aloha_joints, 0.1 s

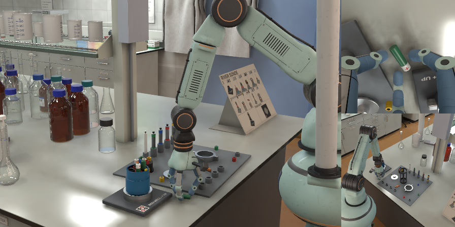R joints -28 42 119 -10 15 -9, 358 201 818, 0 -1 -100, 69 73 -1, 39, tips 0 -27 147, 24 13 147, -24 14 146. Torso joints 313. Base. Camera -303 1311 1446, 52 -81 -27, -84 -54 1
[-0.496, 0.732, 2.077, -0.177, 0.269, -0.148, 0.27, 0.000, -0.027, 0.147, 0.024, 0.013, 0.147, -0.024, 0.014, 0.146, 0.313, 0.000, 0.000, 0.000]

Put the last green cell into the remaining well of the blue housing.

[-0.496, 0.751, 2.071, -0.186, 0.256, -0.141, 0.27, 0.000, -0.027, 0.147, 0.024, 0.014, 0.147, -0.024, 0.014, 0.147, 0.313, 0.000, 0.000, 0.000]
